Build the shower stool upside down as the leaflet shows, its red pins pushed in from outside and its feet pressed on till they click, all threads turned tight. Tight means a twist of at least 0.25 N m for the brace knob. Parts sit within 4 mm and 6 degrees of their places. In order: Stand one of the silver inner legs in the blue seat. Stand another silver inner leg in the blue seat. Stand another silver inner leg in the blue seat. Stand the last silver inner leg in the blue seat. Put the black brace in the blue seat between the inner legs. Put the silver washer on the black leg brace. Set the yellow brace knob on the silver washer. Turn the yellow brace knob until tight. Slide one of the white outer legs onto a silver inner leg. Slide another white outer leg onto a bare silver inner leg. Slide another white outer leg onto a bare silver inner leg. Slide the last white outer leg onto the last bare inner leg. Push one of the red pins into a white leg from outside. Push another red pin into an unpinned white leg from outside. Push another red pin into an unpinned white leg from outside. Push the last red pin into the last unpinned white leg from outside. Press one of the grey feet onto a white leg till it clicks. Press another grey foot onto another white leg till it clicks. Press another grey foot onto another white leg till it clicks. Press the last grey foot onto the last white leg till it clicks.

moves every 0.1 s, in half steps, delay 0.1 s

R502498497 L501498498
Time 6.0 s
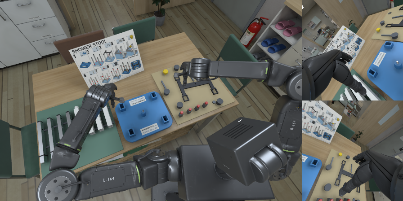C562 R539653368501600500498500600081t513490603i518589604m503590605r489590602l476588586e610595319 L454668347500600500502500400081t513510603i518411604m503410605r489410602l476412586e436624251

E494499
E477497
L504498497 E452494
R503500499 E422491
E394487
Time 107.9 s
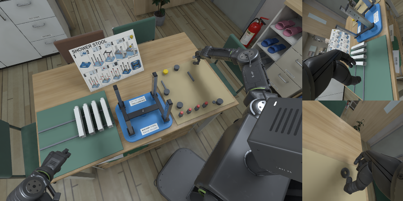C562 R587729462500600500498500600026t513512590i513566591m505537563r492534556l482533551e618644383 L407674274467594512461499408035t513484605i520437606m505437606r492466556l482467550e464646199

R502538499
R502526499
R502514499
hold
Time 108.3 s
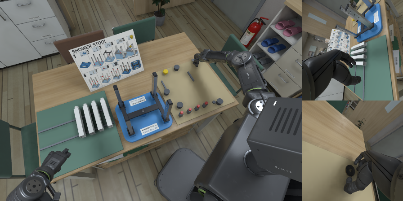C562 R587735462500600500498500600026t513512590i513566591m505537563r492534556l482533551e614647383 L407674274467594512461499408035t513484605i520437606m505437606r492466556l482467550e464646199

R499502498
hold
hold
hold
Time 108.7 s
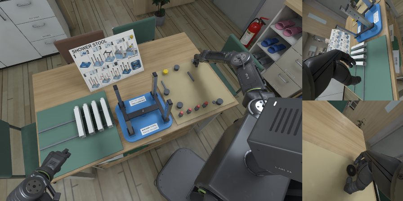C562 R587735462500600500498500600026t513512590i513566591m505537563r492534556l482533551e614648383 L407674274467594512461499408035t513484605i520437606m505437606r492466556l482467550e464646199

Rt501504500i501495500
hold
hold
Rt500502500i500495500
Rt500502500
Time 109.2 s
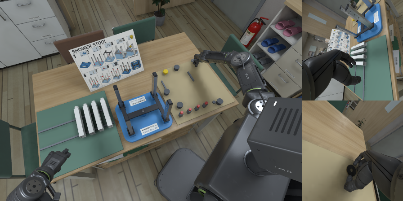C562 R587735462500600500498500600020t514516590i514560591m505537563r492534556l482533551e614648383 L407674274467594512461499408035t513484605i520437606m505437606r492466556l482467550e464646199

Ri500496500
Rt500504500i500496500
Rt500504500i500496500
Rt500501500i500500501
Rt500502499i500498499m500500499r500500499l500500499
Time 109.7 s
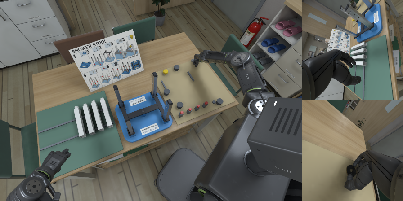C562 R587735462500600500498500600016t514519591i514557592m505537563r492534556l482533551e614648383 L407674274467594512461499408035t513484605i520437606m505437606r492466556l482467550e464646199

Rt501504499i501496498m500500497r500500497l500500498
Rl501500498
Rt500505498i501494498m500500497l501500498
Rm500500497r500500498l501500498
Rr500500498
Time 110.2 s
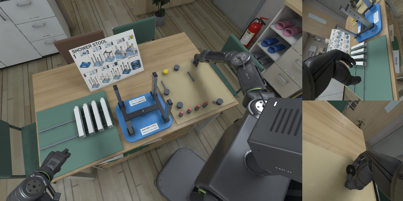C562 R587735462500600500498500600015t514519591i514557592m505537559r492534553l482533548e614648383 L407674274467594512461499408035t513484605i520437606m505437606r492466556l482467550e463646199

R502498499
R502496499m500500497r500500498l500500498
hold
hold
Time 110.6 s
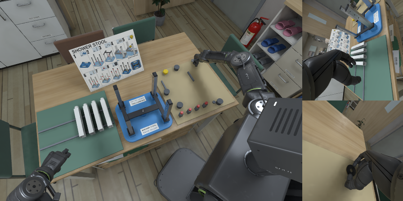C562 R587735462500600500498500600015t514520591i514557592m505537556r492534551l482533546e614648383 L407675274467594512461499408035t513484605i520437606m505437606r492466556l482467550e463646199

Rm500500498r500500498l500500498
hold
hold
R500490497m500501499r500501499l500501499
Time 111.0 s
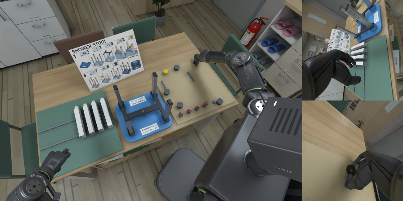C562 R587735462500600500498500600015t514520591i514557592m505537554r492534549l482533544e614648383 L407674274467594512461499408035t513484605i520437606m505437606r492466556l482467550e464646199

R500482497
R500476497
R500472497
R499458496500498500500r499501499l500501499
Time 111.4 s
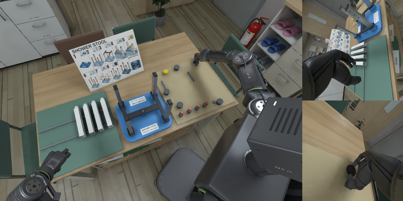C562 R587732462501600500498500600015t514520591i514557592m505538553r492534548l482534543e616645383 L407674274467594512461499408035t513484605i520437606m505437606r492466556l482467550e464646199

R491442492498494501500
R468426477494484502500
R441416460488474502500e532458497
R421420438486464501500e531456493
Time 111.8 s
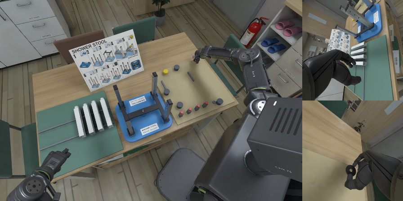C562 R585724461500600499495501600015t514520591i514557592m505538553r491535547l482535543e621641383 L407674274467594512461499408035t513484605i520437606m505437606r492466556l482467550e464646199

R411428420483458501500
R414438405486456501500
R419444395488456502500
R427448389491456502500
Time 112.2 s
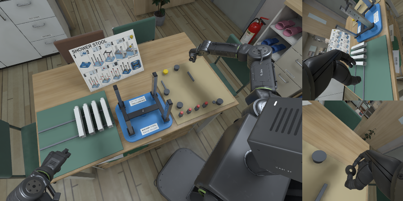C562 R570710447501600491470509595015t514520591i514557592m505538553r491535547l482535543e628634381 L407675274467594512461499408035t513484605i520437606m505437606r492466556l482467550e464646199

R429448385491456502500
R433446384494458502500
R435442383497458503500
R437436386500460503500
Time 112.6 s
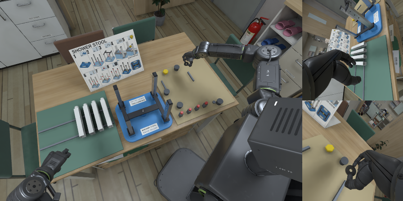C562 R558701428503599488447511584015t514520591i514557592m505538553r491535547l482535543e633633379 L407675274467594512461499408035t513484605i520437606m505437606r492466556l482467550e464646199

R437434386500460503500
R436432390500462503500
R434430394503462503500e485482507 Le500502503
R431428396503462503500e475474510
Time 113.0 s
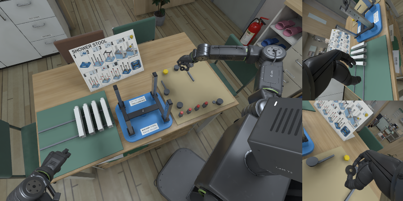C562 R547690409504599491429510570015t514520591i514557592m505538553r491535547l482535543e634631378 L407674274467594512461499408035t513484605i520437606m505437606r492466556l482467550e463646199

R429426398503462503500
R425428399501462504500
R423430400501464504500
R419432401503462503500
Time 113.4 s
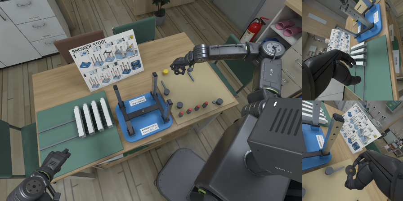C562 R534678392504600494415506553015t514520591i514557592m505538553r491535547l482535543e627627381 L407675274467594512461499408035t513484605i520437606m505437606r492466556l482467550e463646199

R416436404504462505500
R409444404504460505500
R404454405502460506500e402462513
R400470406501458504500e393462508
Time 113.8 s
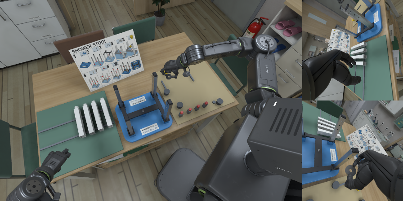C562 R519667376503600498405504532015t514520591i514557592m505538553r491535547l482535543e612621384 L407675274467594512461499408035t513484605i520437606m505437606r492466556l482467550e464646199

R398490408501458504500e386474503
R402522415501458504500e388492499
R408552423501458504500e394512497
R424586438501462504500e405532495
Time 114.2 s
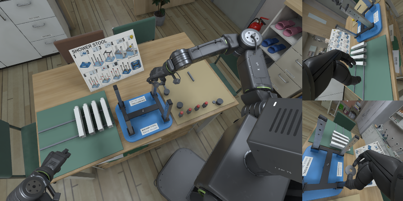C562 R501667360502600499400502508015t514520591i514557592m505538553r491535547l482535543e593617384 L407675274467594512461499408035t513484605i520437606m505437606r492466556l482467550e464646199

R439610454501466504500e421548495
R459626469501474504500
R472634479500478503500
R483636486500482503500
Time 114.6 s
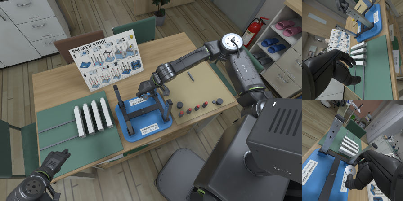C562 R491685353501600500401501488015t514520591i514557592m505538553r491535547l482535543e581626383 L407675274467594512461499408035t513484605i520437606m505437606r492466556l482467550e464646199

R490630490500484503500
R496606495500488503500e475556492
R500578497e481538492
R502546499
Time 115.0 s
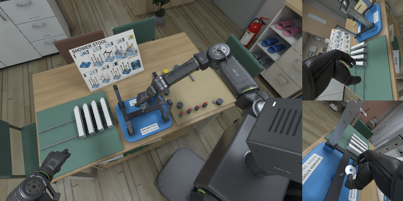C562 R488704351500600500402500480015t514520591i514557592m505538553r491535547l482535543e577635382 L407675274467594512461499408035t513484605i520437606m505437606r492466556l482467550e464646199

R503524500500498500500
R503510500
hold
R503500500
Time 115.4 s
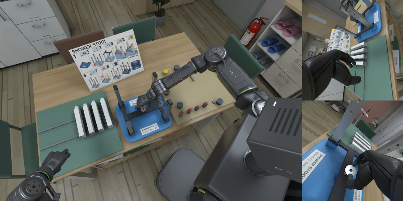C562 R488710351500600500402500478015t514520591i514557592m505538553r491535547l482535543e575638382 L407675274467594513461499408035t513484605i520437606m505437606r492466556l482467550e464646199

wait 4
R504500502
hold
hold
R504498502
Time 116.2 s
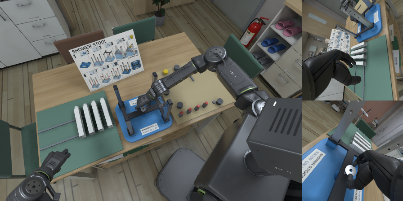C562 R488710351500600500402500478015t514520591i514557592m505538553r491535547l482535543e576638382 L407675274467594513461499408035t513484605i520437606m505437606r492466556l482467550e464646199

hold
R503498500
R502500499
R502508499497500500500
R499516498492500499500
R497520500492500499500
R499522498493500498500
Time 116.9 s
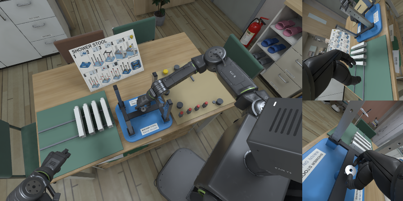C562 R488711351500600498402500478015t514520591i514557592m505538553r491535547l482535543e575638382 L407675274467594513461499408035t513484605i520437606m505437606r492466556l482467550e464646199

R500520500
R503518500
R503518500t499504499i501493497r500501500
R503518500
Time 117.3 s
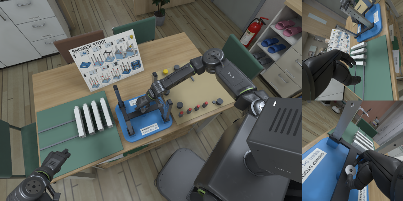C562 R488715351502600495402500478015t514520591i514557592m505538553r491535547l482535543e574641381 L407675274467594513461499408035t513484605i520437606m505437606r492466556l482467550e464646199

hold
R503506500
hold
hold
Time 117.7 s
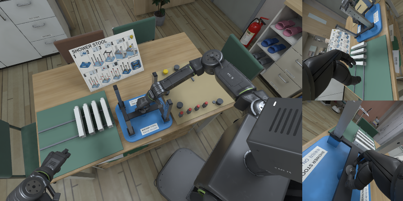C562 R487718351502600495402500478015t513519592i514557592m505538553r491536547l482535542e574642381 L407675274467594512461499408035t513484605i520437606m505437606r492466556l482467550e464646199

hold
R503500500t500502499i501496499
R503502500t500501500i500499500
Rt500499500i500501500
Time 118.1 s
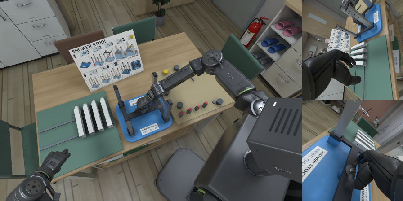C562 R488718351501600495402500478015t513520592i514557592m505538553r491536547l482535542e574642381 L407675274467594513461499408035t513484605i520437606m505437606r492466556l482467550e464646199

Rt500498500i500502500
Rt500497500i500503500
R502498499t499496500i499504500
Rt499493500i498509500m500499504r500500503l500499501
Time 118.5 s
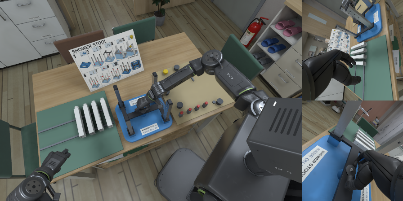C562 R488718351502600495402500478020t513516591i514560592m505538553r491536547l482535542e574642381 L407675274467594512461499408035t513484605i520437606m505437606r492466556l482467550e464646199

R503494497t499494499m500498506r500499504l500498504
R504476499m500499506r500498506l500499503
R503456500m500500505r500499503l501499505
R503444500t501500500m500501504r500500503
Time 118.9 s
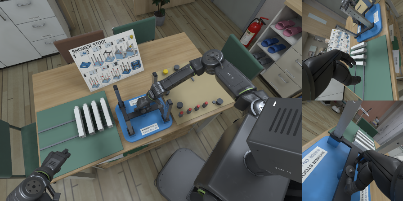C562 R488715351501600495402500478029t512511591i513567592m505536560r491534553l482533546e575641381 L407675274467594513461499408035t513484605i520437606m505437606r492466556l482467550e464646199

R502448499t501500500r500500502l501500503
R502464499
R503480500l500500501
Rr500499501
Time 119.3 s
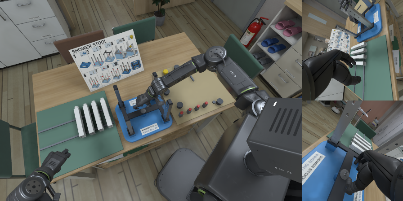C562 R488708351501600495402500478029t513511591i513567592m505537562r491534554l482533549e576638382 L407675274467594513461499408035t513484605i520437606m505437606r492466556l482467550e464646199

R503496500
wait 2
Rt500499501i500501501m500500501
Rt501496506i501506507m499500510
Rt503490511i502514512m499511528
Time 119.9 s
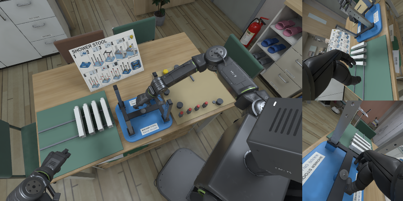C562 R488708351501600495402500478031t513509592i513570594m505537565r491534555l482533550e576637382 L407675274467594513461499408035t513484605i520437606m505437606r492466556l482467550e464646199

Rt499484511i505518510m499537539
Rt500483506i505512505m501549531
Rt499490502i505504501m501537515
Rt499496500i503502500m501522502
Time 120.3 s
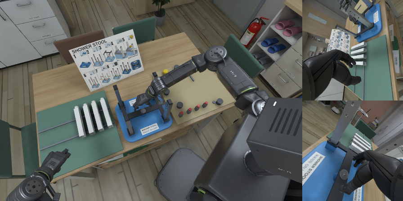C562 R488708351502600495402500478077t514492603i518587604m505576605r491534555l482533550e576637382 L407675274467594513461499408035t513484605i520437606m505437606r492466556l482467550e464646199

Rt499498500
hold
hold
hold
R504478499e501482502
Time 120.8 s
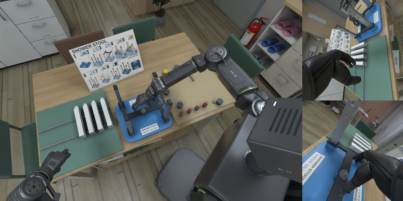C562 R488708351501600495402500478081t513489603i520589604m505589606r491534555l482533550e576637382 L407675274467594513461499408035t513484605i520437606m505437606r492466556l482467550e464646199

R504452499500502500500
R507414499500504500500
R509386498499506498500
R516368497500508497500e524432504
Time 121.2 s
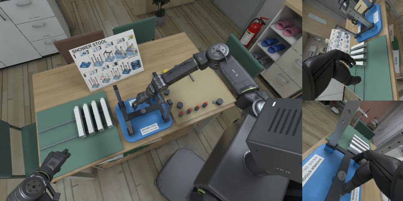C562 R488698351501600495402500479081t513489603i520589604m505590606r491534555l482533550e578631383 L407675274467594512461499408035t513484605i520437606m505437606r492466556l482467550e464647199

R524362498501510494500t500503501i500495501m500497500e527428501
R540366501501514492500t500508501i500490501m500492500e536424499
R558374504501520489500t500511501i500487501m500489500e550436501
R585406513503526487500t500512500i500488500m500489500e569448503
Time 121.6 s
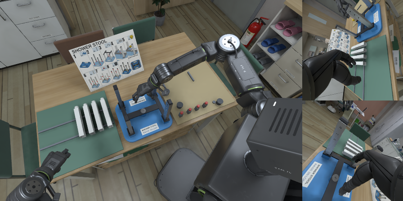C562 R492676351504600495401503487076t513495605i520581606m505584605r491534555l482533550e585618383 L407675274467594513461499408035t513484605i520437606m505437606r492466556l482467550e464646199

R610440521503532485500t499511500i500490500m500489500
R624484535504532486500t499505500i500496500m500495500
R628518545504532486500t500505500i500497500m500495500
R622544555504528489500t500504500i500499500m500499500
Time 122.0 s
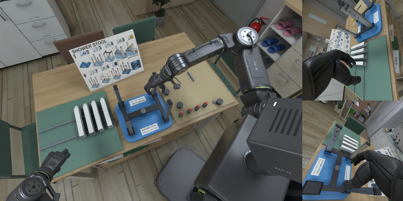C562 R508666354509599496400510502054t512506605i520571606m505573606r491534555l482533550e597614384 L407675274467594513461499408035t513484605i520437606m505437606r492466556l482467550e464646199

R618556561504524492500t501511499i500496499m500496499r500500499l500500499
R610562571503520495500t500502500i500499500m500499500r500501500l500500501
R603564578503518497500t500499500m500498500r500500501
R594564589504516499500i500502500r500500501
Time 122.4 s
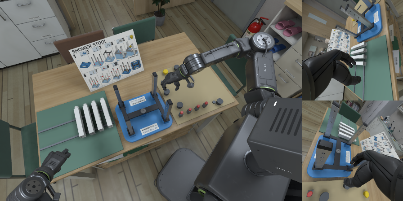C562 R530676366513599497403513519044t513512604i520568605m505570605r492534555l482533550e623624382 L407675274467594513461499408035t513484605i520437606m505437606r492466556l482467550e464646199

R586564595506514501500i500501500
R572560604504512502500
R561558613504510502500
R545554621503510503500
